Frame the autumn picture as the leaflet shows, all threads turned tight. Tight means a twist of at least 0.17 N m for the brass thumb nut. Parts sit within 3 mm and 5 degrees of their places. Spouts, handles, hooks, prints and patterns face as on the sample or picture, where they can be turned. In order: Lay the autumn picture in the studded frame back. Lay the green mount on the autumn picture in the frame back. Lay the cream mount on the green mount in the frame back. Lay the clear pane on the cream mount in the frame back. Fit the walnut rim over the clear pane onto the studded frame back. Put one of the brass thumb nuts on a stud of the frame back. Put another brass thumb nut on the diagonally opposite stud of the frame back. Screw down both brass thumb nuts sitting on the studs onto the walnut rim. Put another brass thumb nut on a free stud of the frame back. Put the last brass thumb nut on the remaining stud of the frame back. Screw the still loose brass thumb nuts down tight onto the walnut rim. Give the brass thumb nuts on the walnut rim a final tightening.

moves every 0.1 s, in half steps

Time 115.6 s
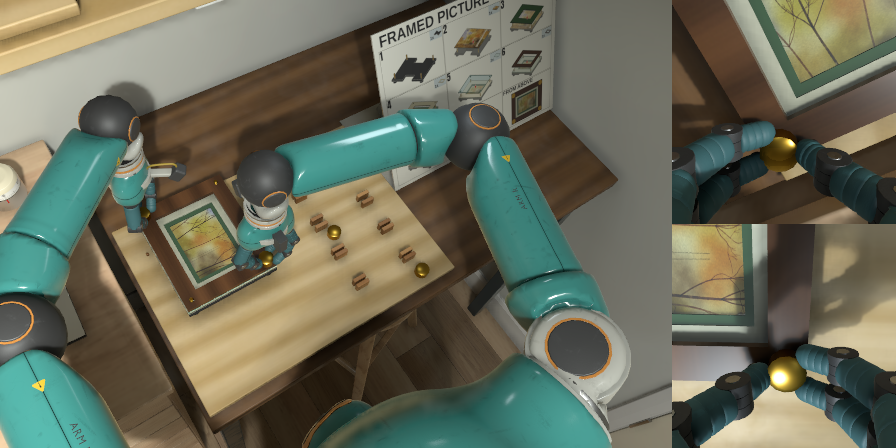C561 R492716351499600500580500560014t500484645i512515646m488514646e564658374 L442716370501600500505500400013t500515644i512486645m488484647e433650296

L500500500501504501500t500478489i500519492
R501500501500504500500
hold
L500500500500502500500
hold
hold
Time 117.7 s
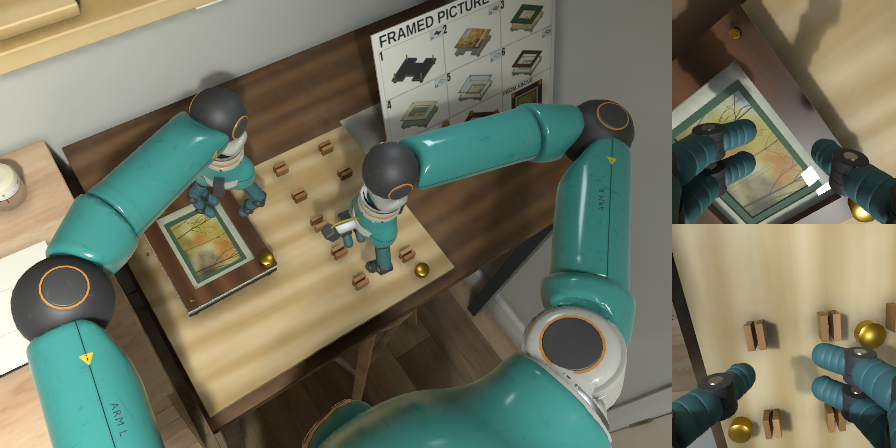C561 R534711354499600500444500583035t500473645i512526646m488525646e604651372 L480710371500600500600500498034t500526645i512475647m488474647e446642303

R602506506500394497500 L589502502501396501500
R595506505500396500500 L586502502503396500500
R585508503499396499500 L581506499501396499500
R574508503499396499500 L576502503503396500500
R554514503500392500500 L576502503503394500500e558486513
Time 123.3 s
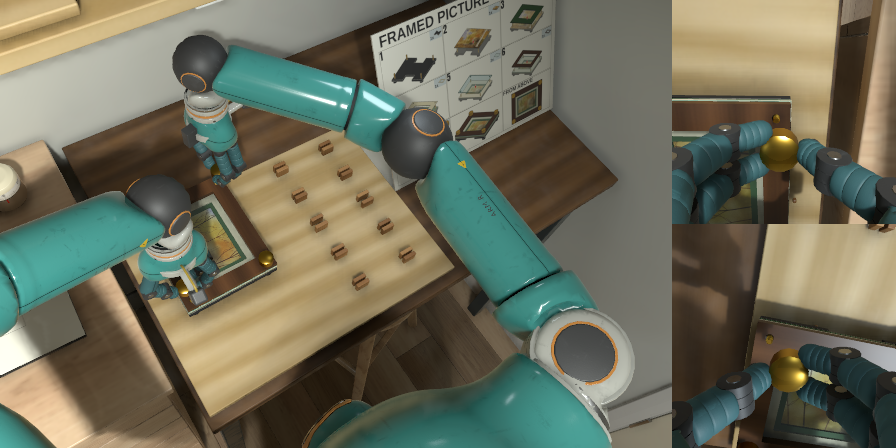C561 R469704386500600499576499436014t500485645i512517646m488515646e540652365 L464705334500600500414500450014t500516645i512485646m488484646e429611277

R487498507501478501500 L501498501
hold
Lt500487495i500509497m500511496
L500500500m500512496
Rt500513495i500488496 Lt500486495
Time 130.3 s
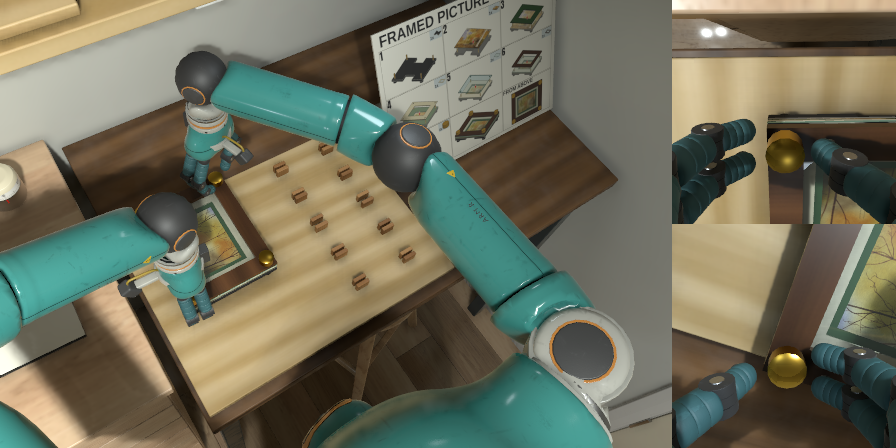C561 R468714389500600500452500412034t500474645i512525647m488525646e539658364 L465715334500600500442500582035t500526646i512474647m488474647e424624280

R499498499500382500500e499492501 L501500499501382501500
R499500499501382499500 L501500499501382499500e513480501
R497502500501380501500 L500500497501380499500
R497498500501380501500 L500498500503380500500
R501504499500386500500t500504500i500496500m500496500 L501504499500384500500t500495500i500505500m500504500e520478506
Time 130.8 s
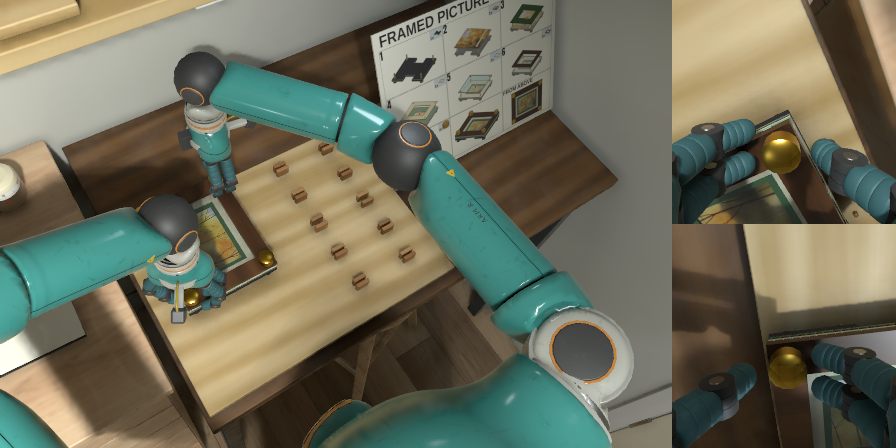C561 R468714389500600500557500418034t500474645i512525647m488525646e539657364 L465715333500600500401500484034t500526646i512474647m488474647e428618281

R500502497500402500500t500508500i500493500m500493500 L501502499500402500500i500511500m500511500
R500502500500428500500t500506499i500495499m500495499 L501500499503430500500t500494500i500505500m500510500
R500500500500462500500t500502500i500498500m500498500 L501500499501464499500t500494500i500506500m500505500
R499500499500492500500t500504500i500495500m500496500 Lt500499500i500501500m500501500
Ri500496501 L499500499499502501500t500494498i500506498m500506498
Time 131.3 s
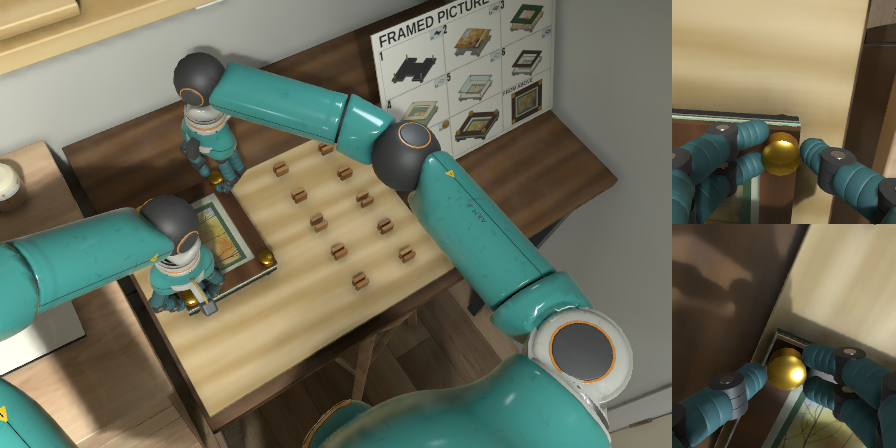C561 R468715389500600500586500449020t500481645i512519647m488519646e539658364 L466715333501600500416501445020t500519646i512482647m488481647e431615281

R500500500i500496500m500496500 Lt500489495i500510496m500511496
Rt500505498i500496498m500497499 Lt500493497i500506498m500508497
Rt500513494i500489495m500491496 Lt500494498i500504499m500509497
R500500500500504500500t500517492i500487494m500488495 L499500501500502500500t500492497i500504499m500511496
R500500500500520500500t500513494i500490496m500491496 L499500501500518500500
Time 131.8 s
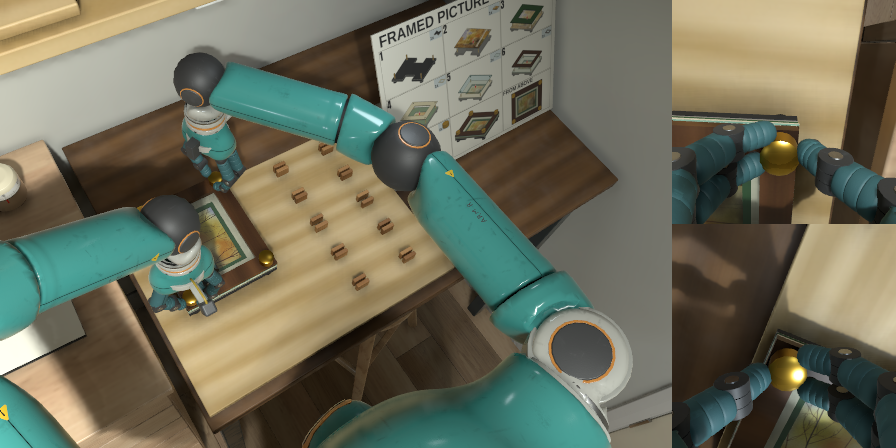C561 R468715389500600500584500446015t500484644i512516646m488516645e539658364 L465716333500600500415500448015t500516644i512487645m488482647e431615281

R500498500500542500500t500512496m500492498e500494500 L499498501500542500500t500493498m500510497
R500498500500574500500t500508498i500494499m500495499 L497498500500576500500t500492497m500511497
R500498500500604500500 L496500501499604499500t500494498i500502499m500509497
R500500500500616500500t500507497 L497500503499616499500
R500500503500618500500i500494498e499498499 L497500503499618501500t500493497i500503499e486520497
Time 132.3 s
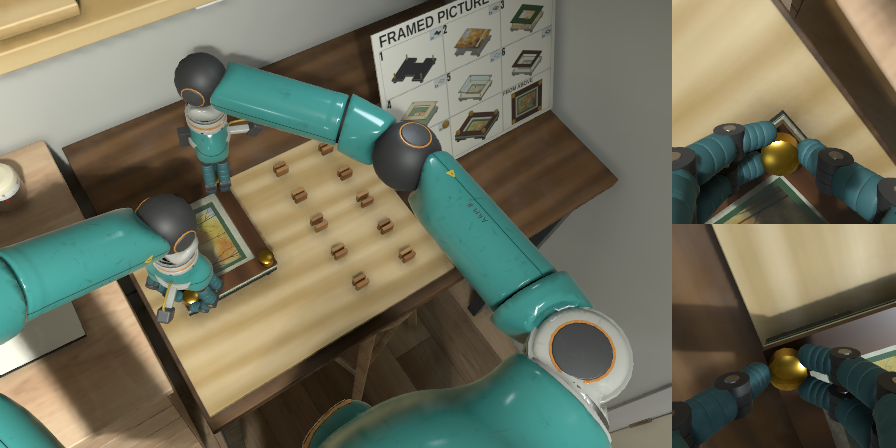C561 R468715389500600500517500401016t500483645i512517646m488516646e539658364 L465715334500600500404500529015t500517645i512487645m488482647e426620280

R501500501499620499500m500495498 L500500503499620501500t500492497m500510497
R501500501500620500500 L500500503497620500500t500493497m500509497
R501500501500620500500t500509497i500493497m500494498 L500500503499620499500t500494498i500501500m500508498e490518499
R501500501500620500500i500492497 L501500501499620499500
R501500501500620500500m500494498e501498501 L504500501499620501500
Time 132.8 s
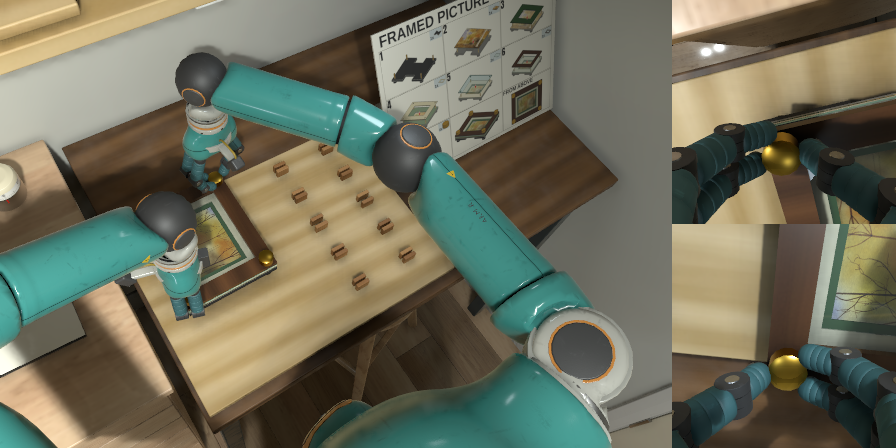C561 R469715389500600500419500441016t500483645i512517646m488516646e539659364 L464715335500600500483500599015t500517645i512487645m488483647e423625280

R501500501500618500500 L504500501499618501500
R501500501500620500500 L504500501497620500500t500492497i500503499m500508497
R503500500500620500500 L504502499497620500500t500491497m500509497e492516500
R503500500500620500500 L504502499497620500500t500490497i500504499
R501500501500620500500 L506500497497618500500e496512501
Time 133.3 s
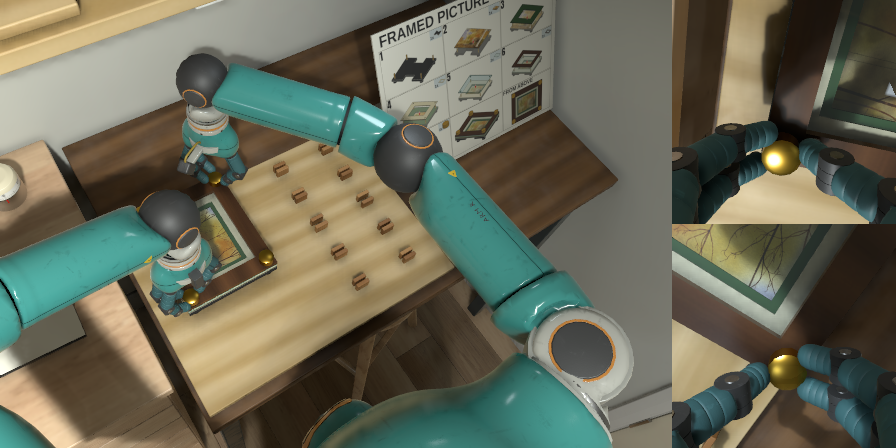C561 R469715389500600500411500546016t500483645i512517646m488516646e540659364 L465715335500600500581500559015t500517645i512488645m488483647e422630280

R501500501500620500500e501500501 L504500496497620500500i500503499
R501500501500620500500 L503500494497620500500t500491497
R501500501500620500500 L503502494497620500500
R501500501499620499500 L501502493497620500500t500493497i500502499m500509497e493510496
R500500500499620499500 L500500492499618501500m500508497
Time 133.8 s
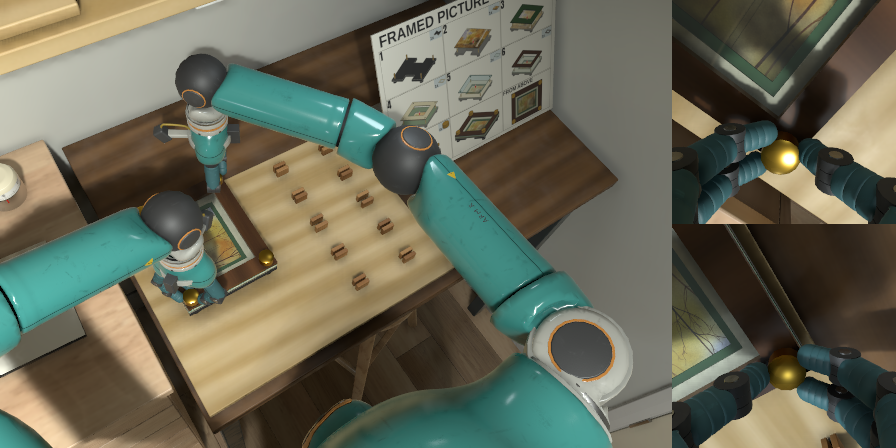C561 R469715388500600499502501600016t500483645i512516646m488515646e540660364 L466715335500600501588500453015t500517645i512487646m488482647e420633280

R500500500500622500500e501500501 L499502493499620501500
R501500501501620499500 L499502493497620500500
R501500501500620500500 L497500494496620501500t500492497i500504498m500510496e496510499
R499500501500620500500 L497500494499620501500
R499500501499614499500 L497500494499614501500t500491497i500505498m500511496e494504494
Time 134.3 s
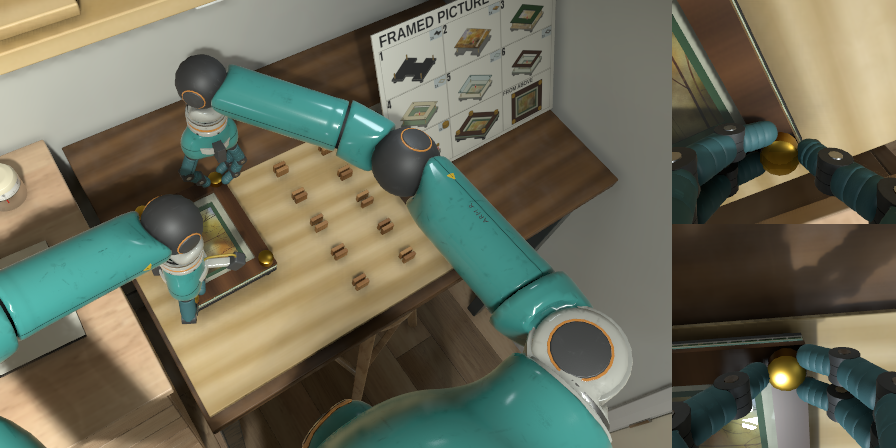C561 R468715388500600500591500542016t500483645i512516646m488515646e539661364 L466716334500600501497501400014t500516645i512488645m488482647e419636279

R500500500499590499500 L496500496499590501500
R500500500500558500500t500508497i500495499m500497499 L499500499499558501500t500494498i500503499m500509497
R500500500500528500500t500503499i500498500m500499500 L499500499500528500500t500498499i500501500m500503499
R500498500500504500500t500499500i500501500m500501500 L499500499500504500500t500501500i500499500m500499500
R500498500500484500500t500498500i500502500m500502500 L500500500500482500500t500502500i500498500m500498500
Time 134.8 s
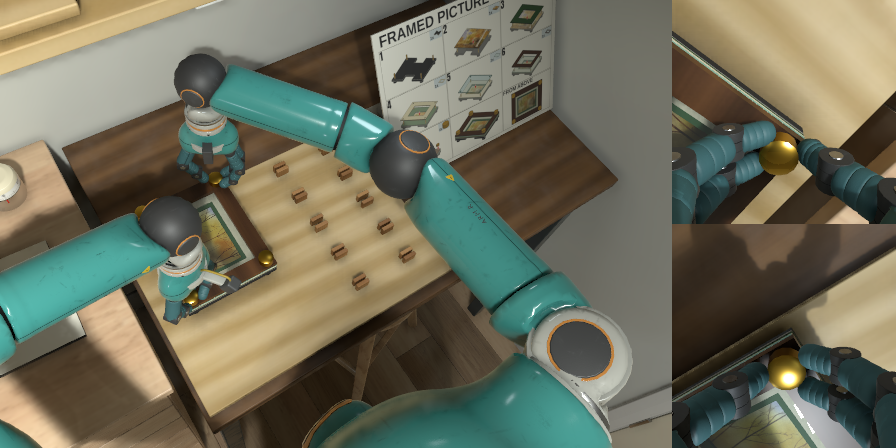C561 R468715389500600500600500509018t500481645i512518647m488516646e539662363 L466715333500600500464500407017t500517645i512486646m488480647e418637279

R500500500500464500500t500497500i500503500m500503500 L499498501500464500500t500504500i500497500m500497500
R501500499500430500500t500496500i500504500m500504500e503490503 L499498501500430500500t500505500i500496500m500496500e504490501
R501498499500398500500t500493500i500506500m500507500 L500498503501398499500t500507500i500489500m500494499
R503498500501384501500 L501500501503384500500t500506500i500488500m500496499
R503500500501382501500i500504500m500505501 L500500500501382501500t500504501i500491501e506488503
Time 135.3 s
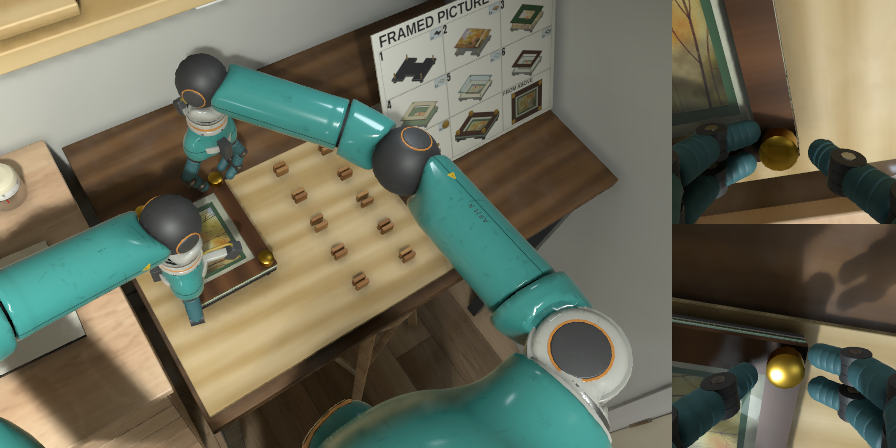C561 R469715388500600500562500578032t500474646i512524647m488523646e539660364 L466715334500600500543500410033t500525645i512475646m488475646e419636279

R501500501500382500500t500499500 L501500501501380499500i500497501
R501498501500382500500 L501498504501382499500e506482500
R501500499500382500500 L499500501501382499500t500501500
R501500501501382501500 L500498503501382501500
R501504501500380500500 L499502501501380501500
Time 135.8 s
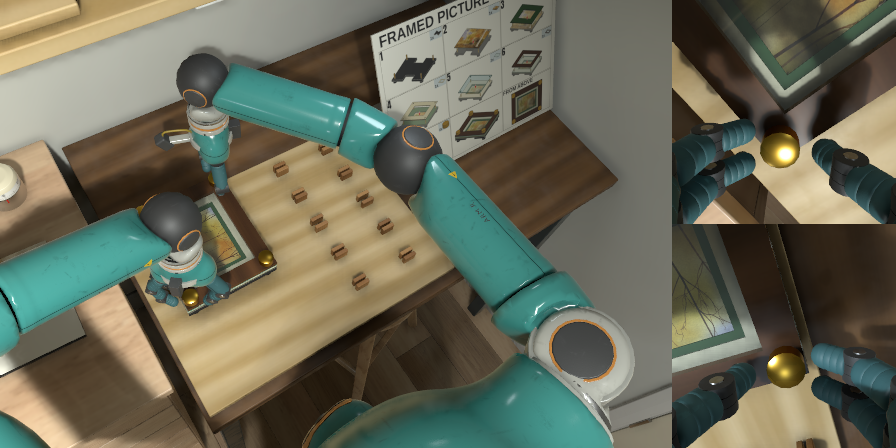C561 R469715389500600500458500591034t500473646i512525647m488525647e540660364 L466715334500600500600500498035t500527646i512474647m488474646e420632280

R500498503500380500500e500490503 L497498503503380500500e507484501
R500498503501382501500 L499498501503382500500
R500498503501382501500 L497500500501382499500
R499498501500382500500 L497500500501382499500e506486500
R499500501500382500500 L497500500501382501500
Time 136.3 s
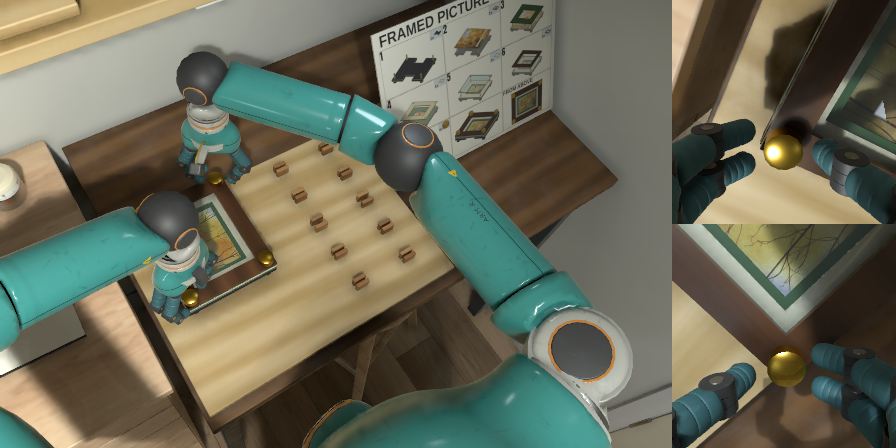C561 R469715389500600500400500503034t500473646i512525647m488525647e540659364 L465715335500600500546500589035t500527646i512474647m488474646e422629280

R499500501500380500500 L499498499501380501500
R499500501501380501500e500492500 L499500499501380499500e508480500
R497500500501380501500 L499500499501380499500
R499498501500382500500 L499500499501382501500
R497502500500382500500 L500502497501382501500
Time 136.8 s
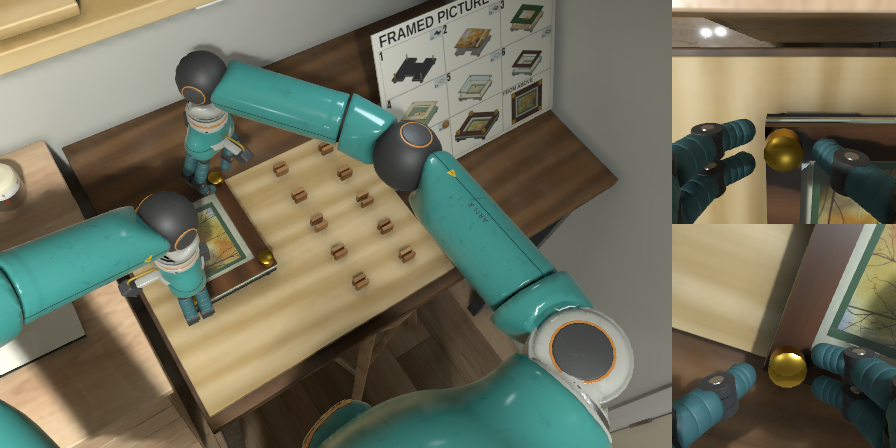C561 R469714390500600500453500412034t500473646i512525647m488525647e539658364 L465715334500600500441500581035t500527646i512474647m488474646e424624280

R497502500501380501500 L500500497501380499500e511478500
R499502499503382500500 L500500497501382499500
R499502499501382499500 L501500499503382500500
R500504497500382500500e499496501 L501502499503382500500
R499500499500384500500t500504500i500496500m500495500 L501502499501384499500t500496500i500504500m500504500e518478504
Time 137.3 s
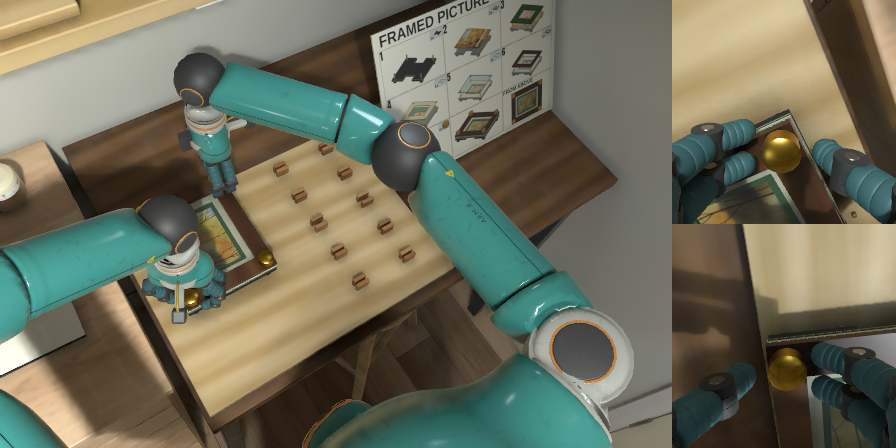C561 R468715389500600500558500418034t500474646i512525647m488525647e539658364 L465715334500600501401500484035t500527646i512474647m488474646e428618281

R499500499500402500500t500510500i500490500 L501500499500402500500t500489500i500511500m500511500
R500500497500428500500t500505500i500495500m500494500 L501500501500428500500t500496499i500503499m500502500
R501500499501462501500t500505500i500495500m500494500 L500500500500462500500t500498500i500502500m500502500
R500500500500490500500t500504500i500496500m500495500 L500500500500492500500t500499500i500501500m500501500
R499500501500502500500t500503499i500498499m500498499 Lt500494499i500505499m500505499
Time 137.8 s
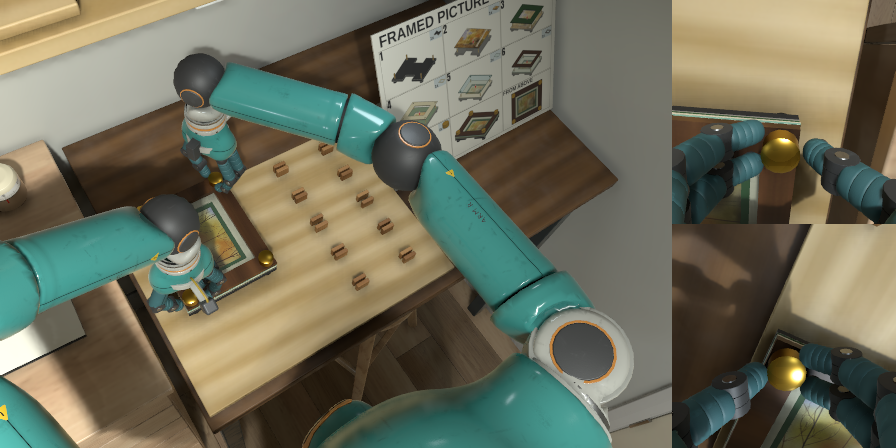C561 R468715389500600500587500450019t500482646i512518647m488517647e539657364 L465716334500600500417500444023t500520645i512480647m488480646e431615281

Rt500507497i500495498m500496498 Lt500497500i500503500m500503500
R500500500t500510496i500492497m500493497 Lt500499500i500500501m500500501
Ri500491497 Lt500497499i500501500m500503499
R500500500500504500500t500509497 L500500500500502500500t500493497i500505498m500506498
R500500500500520500500t500509497 L500500500500520500500t500490496i500507497m500508497
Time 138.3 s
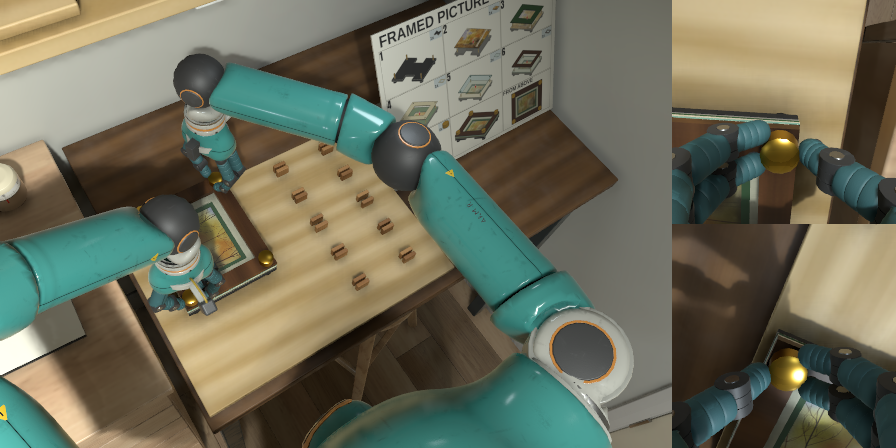C561 R468715389500600500585500447016t500483645i512517646m488516646e539657364 L465716334500600500415500447017t500517645i512484646m488482646e430615281

R500498500500542500500 L500500500500542500500
R501500501500576500500 L500500500500574500500t500493498i500504499m500507498
R501500501500604500500e500498500 L499498501499604499500t500494499i500502500m500505499
R501500501497616500500 L500498503497616500500
R501500501497618500500 L500500503499618501500t500493497m500506498
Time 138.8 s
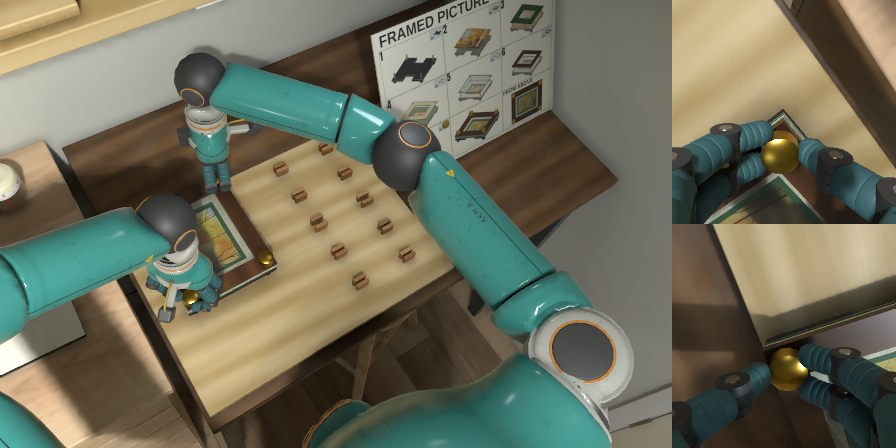C561 R468715389500600500518500402016t500484645i512517646m488516646e539658364 L465716334500600500404500527016t500517645i512485646m488482646e427620281

R501500501500620500500 L501500501500620500500t500492497i500503499m500507498e490516499
R501500501500620500500 L501500501499620499500t500490496i500504499
R501500501500620500500e501496501 L504500501497620500500
R501500501499620499500 L504500501499620501500
R501500501500620500500 L503500500499620501500
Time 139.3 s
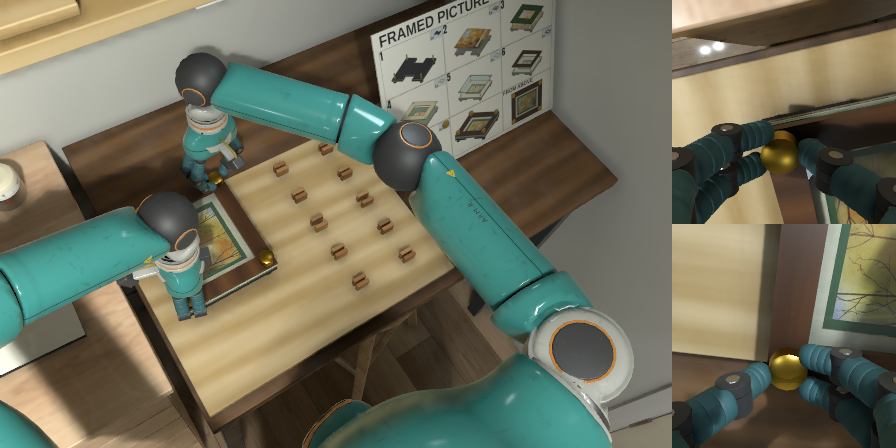C561 R469715389500600500420500441016t500484645i512517646m488516646e539658364 L465716335500600500481500598015t500517645i512486646m488483646e424625280

R501500499500620500500e500504503 L504500499497620500500e494514500
R501500499500620500500 L504502499497620500500
R501500499500620500500 L503500497497620500500
R500500500500618500500 L503500494497620500500e493512499
R500500500500620500500 L503502494497620500500
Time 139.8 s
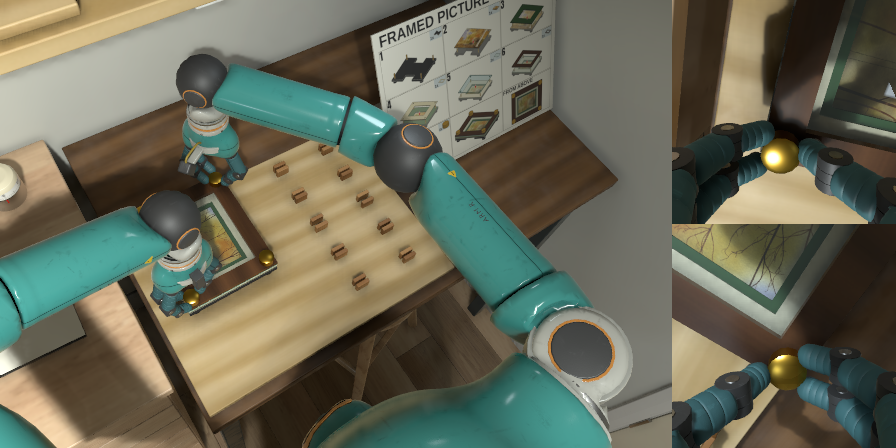C561 R469715389500600500411500546016t500483645i512517646m488516646e540659364 L466716335500600500580500560015t500517645i512486646m488483646e422630280

R500500500500622500500e501498501 L503500494497620500500
R500500500500620500500 L501500493497618500500
R500500500500620500500 L501502493499620501500e493510496
R500500500500620500500 L499502493499620501500
R500500500500618500500 L499500493497618500500
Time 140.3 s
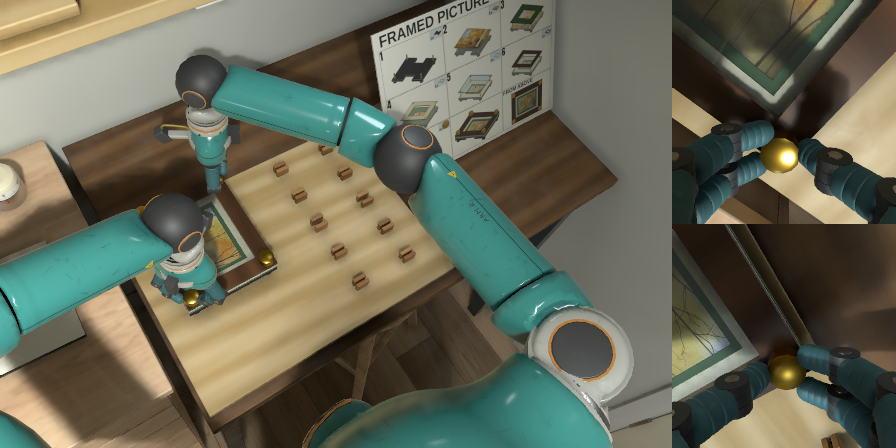C561 R469715388500600500502500600016t500483645i512517646m488515646e540660364 L466716335500600501589500455015t500516645i512486646m488482647e420633280

R499500501500620500500 L497502494496620501500e493510496
R499500501500620500500 L497502494497620503500
R499500501500618500500 L496500496499618501500e494504494
R499500501499618499500 L496500496497618500500i500504498m500508497
R499500501499614499500e496500499 L496502496497614500500
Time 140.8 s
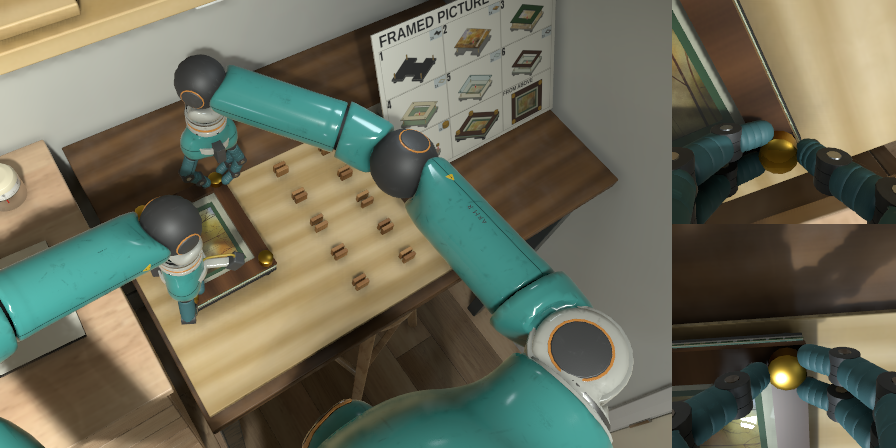C561 R468715388500600500590500543016t500483645i512516646m488515646e539661363 L466716334500600500500500400015t500516645i512486646m488482647e419636279

R500500503500590500500 L497502497499590501500i500506498m500510496
R500500503500560500500t500508497i500494498m500497499 L499500499499560501500t500493498i500504499m500508498
R501500501500528500500t500503499i500498499m500499500 L500500500500528500500t500498500i500501500m500503500
R500500500500504500500t500499500i500501500m500501500 L500500500500504500500t500501500i500499500m500499500
R500498500500484500500t500498500i500502500m500502500 L500498500500484500500t500502500i500497500m500498500
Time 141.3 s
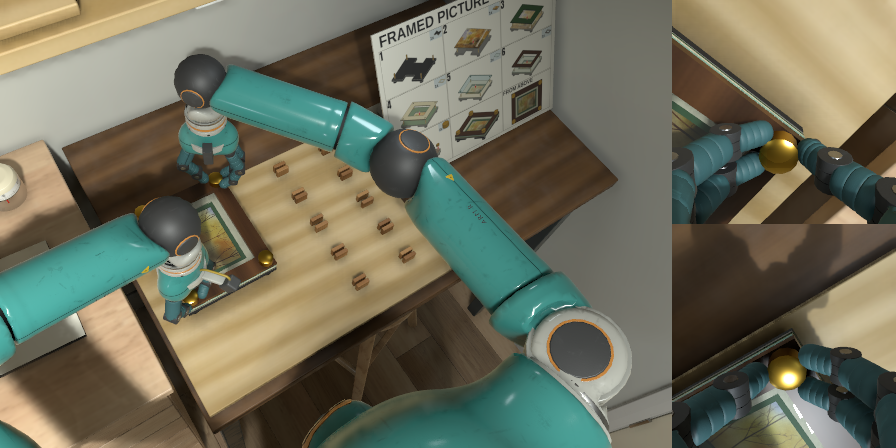C561 R468715389500600500600500510018t500482645i512518646m488516646e539662363 L466716333500600500465500406017t500517645i512485646m488480647e418638279

R500498500500464500500t500497500i500503500m500503500 L500500500500464500500t500503500i500496500m500497500e504488501
R501498499500430500500t500496500i500504500m500504500 L501500501500430500500t500504500i500495500m500496500
R501498499501398501500t500493500i500506500m500508500 L501498501501398499500t500508500i500491500m500493499
R501500499501384501500i500506500m500506500e504492504 L501498501501384499500m500496499
R503500500500382500500m500505501 L500498503503382500500t500505500i500495501
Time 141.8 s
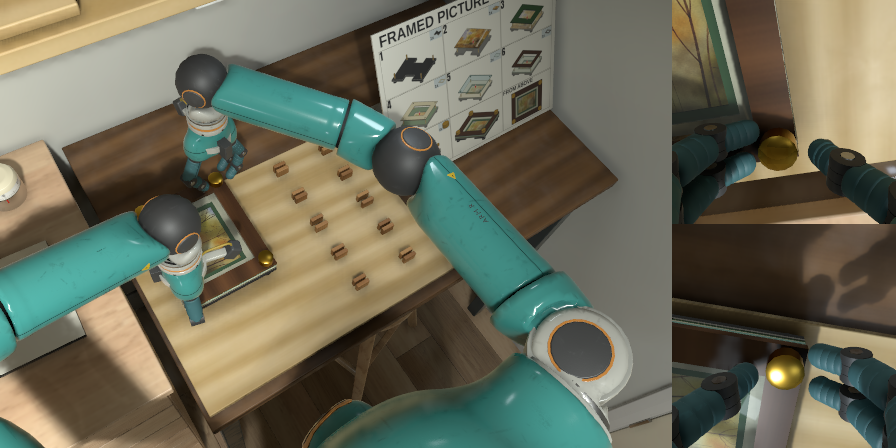C561 R469715389500600500562500579032t500474646i512524646m488524646e539661364 L466715334500600500544500410033t500525645i512476646m488474646e419635279

R503498500500382500500 L500498503501382501500e508486506
R503500500500382500500 L501500501500382500500t500501500
R501498501501380501500 L500498503503380500500e506484500
R501496501501380501500 L500498503503380500500
R501500501500380500500 L499500501503380500500
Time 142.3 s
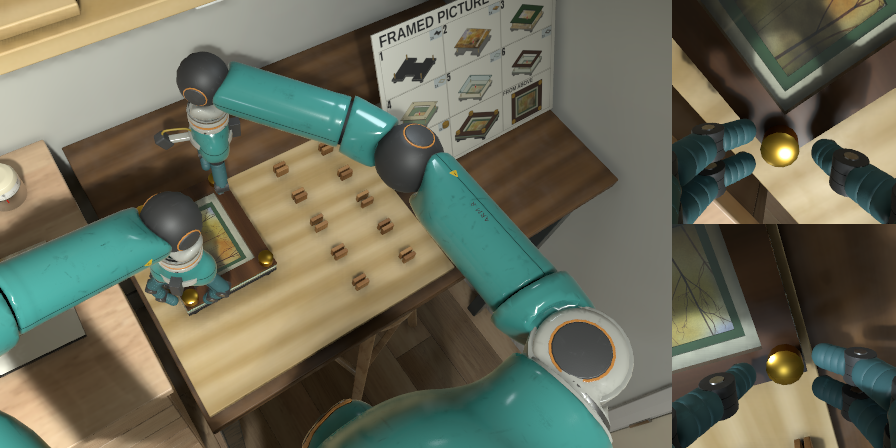C561 R469714389500600500457500590035t500474646i512526646m488525647e540659364 L466715334500600500600500499035t500526645i512474647m488474646e420632280

R501506501500382500500e499496501 L499502501501382499500e506488503
R500500503500382500500 L497498503501382499500
R500498503501382501500 L497498500500382500500
R499500501501380501500 L499500499501380501500e507484501
R499500501500380500500 L497500500501380501500
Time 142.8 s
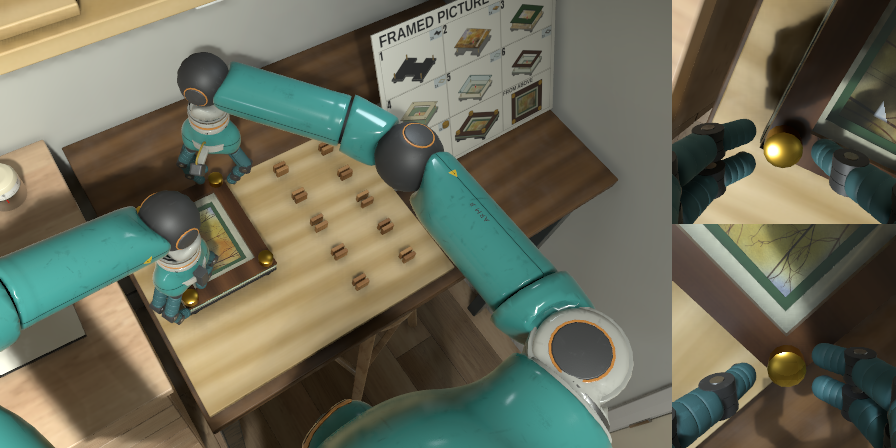C561 R469715389500600500400500502035t500474646i512526646m488525647e540659364 L465715335500600500546500589035t500526645i512475647m488474646e422629280

R499498501501382499500 L497500500503382500500e510480501
R496500501501382501500 L499500499501382499500
R496500501501380501500 L500500497501382499500
R499502501500380500500e497492500 L499502499501380501500e510482501
R499500499500382500500 L499500499501382501500
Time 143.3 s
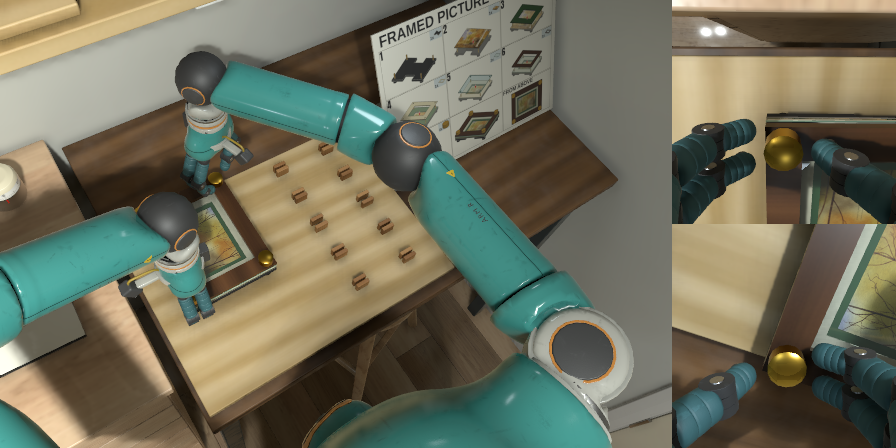C561 R468715390500600500453500412035t500474646i512526646m488525647e539658364 L465715334500600500441500580035t500526645i512475647m488474646e424624280

R499500499500382500500 L500498497501382499500e513480501
R499500499501382501500 L500500497501382499500
R499500499501382501500 L500502497501382499500
R499500499503382500500 L501500499503382500500e518476504
R499502499501386499500t500504500i500496500m500495500 L501500499501384501500t500496500i500505500m500503500
